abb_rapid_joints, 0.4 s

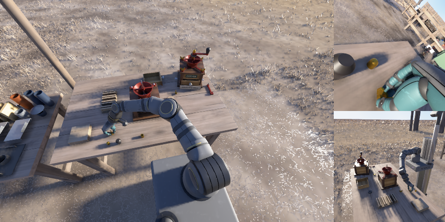R joints -8 85 61 61 -31 45 -67, 424 415 798, -1 3 -100, -32 95 3, 9, tips 13 26 105, 17 49 105, 3 47 105. Torso joints 562. Base. Head -11 54. Camera 12 146 1524, 57 -12 -81, -20 -98 0
MoveAbsJ [-7.8,84.8,60.8,61.3,-31.5,45.0,-67.1], vmax, fine, tool0;
g_MoveTo 9.5;
Set_thumb [12.8,25.9,104.6];
Set_index [17.3,48.5,105.1];
Set_middle [3.5,47.4,105.3];
Set_torso [562.4];
Set_base [0.0,0.0,0.0];
Set_head [-11.5,54.3];

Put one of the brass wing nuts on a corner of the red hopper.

MoveAbsJ [-7.4,84.0,61.0,62.0,-31.2,45.3,-66.8], vmax, fine, tool0;
g_MoveTo 0.0;
Set_thumb [13.9,40.1,100.0];
Set_index [17.0,39.6,101.7];
Set_middle [4.1,41.7,102.7];
Set_base [0.0,-0.2,0.0];
Set_head [-11.5,54.2];
